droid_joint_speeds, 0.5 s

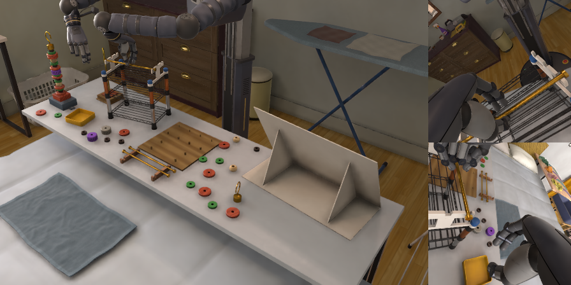R joints 81 19 -85 52 112 -64 -55, 660 -61 275, 0 0 -100, 17 98 0, 27, tips 15 26 124, 24 68 125, 6 68 125, -10 40 66, -21 39 60. L joints 77 21 -77 65 111 -102 -102, 523 90 283, 0 1 -100, 86 51 0, 16, tips 15 -32 124, 24 -63 126, 6 -62 126, -10 -41 66, -22 -39 60. Torso joints 815. Base. Camera 1143 1618 982, -47 -68 -57, -83 56 0

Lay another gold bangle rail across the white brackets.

[0.00, 0.00, 0.00, 0.00, 0.00, 0.00, 0.00, 0.71, 0.000, 0.000, 0.000, 0.000, 0.000, 0.000, 0.000, 0.000, 0.000, 0.000, 0.000, 0.000, 0.000, 0.000, 0.000, -0.01, 0.30, 0.14, 0.17, 0.04, 0.20, 0.47, 0.83, 0.000, 0.000, 0.000, 0.000, 0.000, 0.000, 0.000, 0.000, 0.000, 0.000, 0.000, 0.000, 0.000, 0.000, 0.000, 0.000, 0.000, 0.000, 0.000]
